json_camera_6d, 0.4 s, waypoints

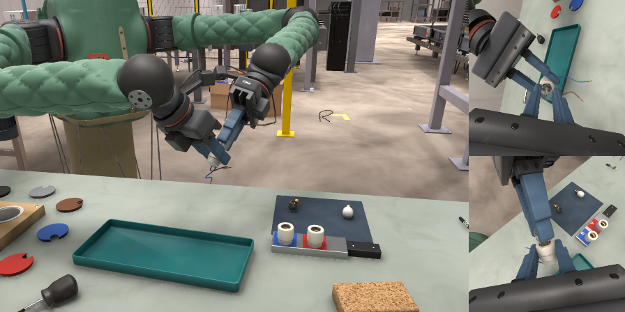R -34 1 743, 51 57 64, 72 13 -69, 29. L -18 -31 756, -46 82 -34, 13 44 89, 21. Camera 1292, -1 -93 -38
{"right": {"position": [-0.034, 0.001, 0.743], "rotation": [0.478, -0.810, 0.341, 0.716, 0.134, -0.685], "gripper": 0.029}, "left": {"position": [-0.018, -0.031, 0.756], "rotation": [-0.877, -0.367, 0.311, 0.128, 0.444, 0.887], "gripper": 0.021}}

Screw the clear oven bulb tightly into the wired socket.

{"right": {"position": [-0.034, 0.001, 0.743], "rotation": [0.479, -0.811, 0.336, 0.714, 0.138, -0.686], "gripper": 0.000}, "left": {"position": [-0.019, -0.031, 0.755], "rotation": [-0.466, 0.111, 0.878, 0.753, 0.571, 0.328], "gripper": 0.012}}
